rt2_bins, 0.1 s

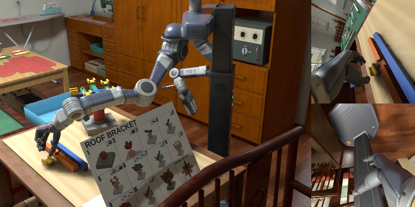R 85 -81 763, -42 90 -13, -31 -27 -91, 96, tips 15 -12 123, 21 106 124, 4 106 125, -13 107 122, -28 104 102. L 487 717 872, 18 37 -91, -92 39 -2, 45, tips 15 -17 124, 24 -77 125, 7 -77 126, -10 -40 66, -21 -39 60. Base. Camera -324 1762 1606, 28 -87 -40, -95 -30 -3

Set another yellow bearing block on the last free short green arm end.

0 128 128 128 128 128 128 0 128 128 128 128 128 128 128 128 128 128 128 128 128 128 128 127 127 124 128 128 128 135 128 128 128 128 128 128 128 128 128 128 128 128 128 128 128 128 128 128
